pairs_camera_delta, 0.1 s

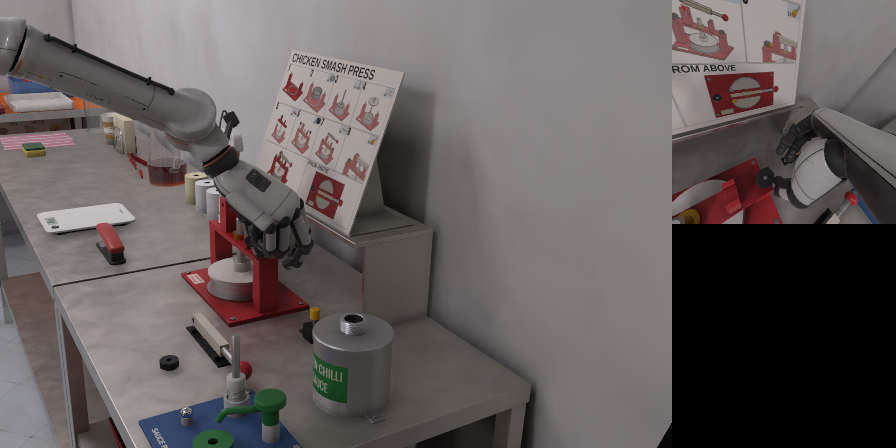R -112 51 1299, -1 80 61, 94 22 -27, 37, tips 16 40 175, 33 98 178, 9 98 178, -14 57 94, -31 55 84. Base. Camera 615, 2 -95 -33

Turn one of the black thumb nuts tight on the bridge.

position x=-9 y=-6 z=+17 rotation rx=-0.2 ry=-0.1 rz=+0.2 grip=+7 thumb thumb_x=+5 thumb_y=-7 thumb_z=+2 index index_x=+0 index_y=+0 index_z=+0 ring ring_x=+0 ring_y=+0 ring_z=+0 little little_x=+0 little_y=+0 little_z=+0 | base forward=+0 left=+0 turn_left=+0.0
